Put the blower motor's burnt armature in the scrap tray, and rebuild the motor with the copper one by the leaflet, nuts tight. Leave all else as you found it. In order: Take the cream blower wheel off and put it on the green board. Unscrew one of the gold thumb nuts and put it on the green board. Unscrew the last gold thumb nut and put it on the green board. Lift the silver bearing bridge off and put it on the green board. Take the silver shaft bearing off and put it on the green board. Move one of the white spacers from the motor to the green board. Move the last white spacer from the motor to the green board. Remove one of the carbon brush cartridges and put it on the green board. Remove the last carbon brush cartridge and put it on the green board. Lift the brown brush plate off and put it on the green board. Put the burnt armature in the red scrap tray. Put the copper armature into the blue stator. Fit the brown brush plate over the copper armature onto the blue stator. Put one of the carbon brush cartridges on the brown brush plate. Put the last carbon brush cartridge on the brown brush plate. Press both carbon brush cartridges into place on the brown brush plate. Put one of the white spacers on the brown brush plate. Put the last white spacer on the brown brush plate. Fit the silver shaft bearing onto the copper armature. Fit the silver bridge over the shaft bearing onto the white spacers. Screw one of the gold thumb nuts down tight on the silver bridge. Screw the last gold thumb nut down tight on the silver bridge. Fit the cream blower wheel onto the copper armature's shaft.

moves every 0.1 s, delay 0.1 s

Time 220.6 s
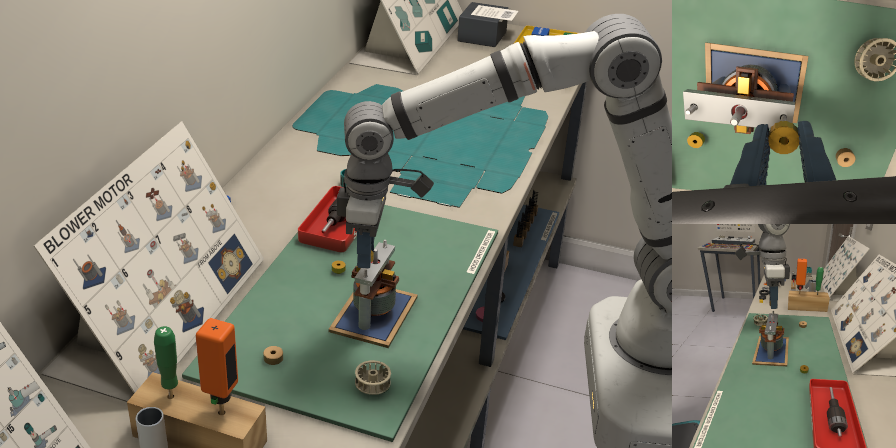C533 R510726569500600500482500402024e599638571

R500512500
R500512500
R501509500
R500508500
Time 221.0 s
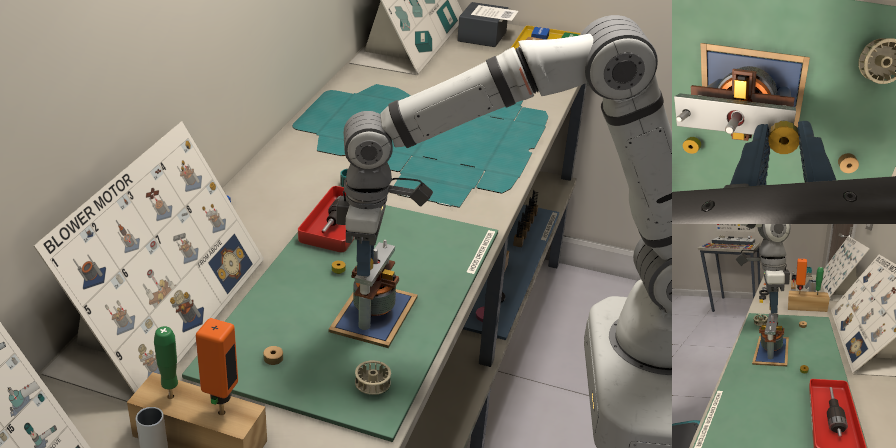C533 R511731569500600500482500402024e598639571

R500507500
R500504500
hold
R500501500
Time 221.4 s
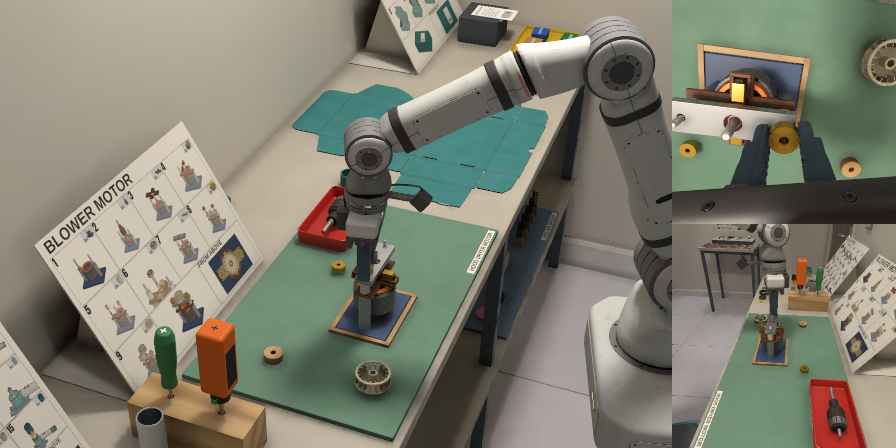C533 R511733569500600500482500402024e597639571

hold
R500501500500504500500
R500501500500523500500
R500501500500544500500
R500501500500554500500
